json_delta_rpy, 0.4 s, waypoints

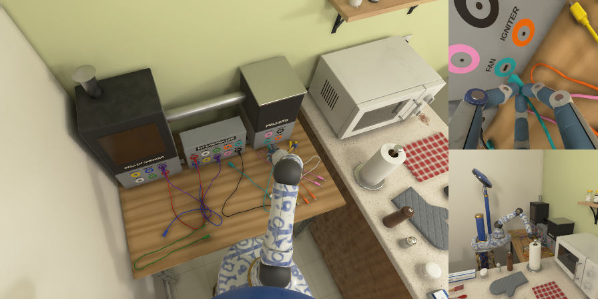R 608 -268 56, 77 1 -64, -64 0 -77, 6, tips 0 -16 147, 8 2 146, -9 2 147. Base. Camera 9 180 1335, 47 -15 -87, -32 -95 -1

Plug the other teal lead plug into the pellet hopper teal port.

{"arm": {"position": {"x": 14.8, "y": -3.3, "z": 4.2}, "grip": 0.00, "thumb": {"thumb_x": 0.0, "thumb_y": -0.1, "thumb_z": -0.2}, "index": {"index_x": -12.8, "index_y": -1.2, "index_z": -6.2}, "middle": {"middle_x": 12.6, "middle_y": -1.7, "middle_z": -5.7}}}
